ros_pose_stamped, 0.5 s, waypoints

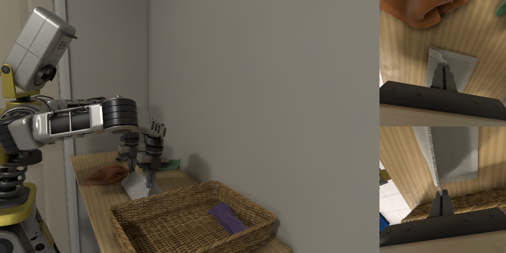R 441 -161 112, -11 0 -99, 99 3 -11, 3. L 425 71 85, 0 0 -100, 100 4 0, 4. Base. Camera 181 -1028 532, 43 88 -21, 90 -43 4
right_pose: {position: {x: 0.4411, y: -0.1612, z: 0.1122}, orientation: {x: -0.693, y: -0.718, z: 0.040, w: 0.039}}
right_gripper: {position: 0.0027}
left_pose: {position: {x: 0.4250, y: 0.0713, z: 0.0848}, orientation: {x: -0.694, y: -0.720, z: -0.001, w: 0.002}}
left_gripper: {position: 0.0035}
base: {forward: 0.0000, left: 0.0000, turn_left: 0.000}

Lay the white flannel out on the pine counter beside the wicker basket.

right_pose: {position: {x: 0.4962, y: -0.1607, z: 0.0805}, orientation: {x: -0.688, y: -0.713, z: 0.098, w: 0.094}}
right_gripper: {position: 0.0000}
left_pose: {position: {x: 0.4656, y: 0.0731, z: 0.0626}, orientation: {x: -0.694, y: -0.720, z: -0.002, w: 0.002}}
left_gripper: {position: 0.0000}
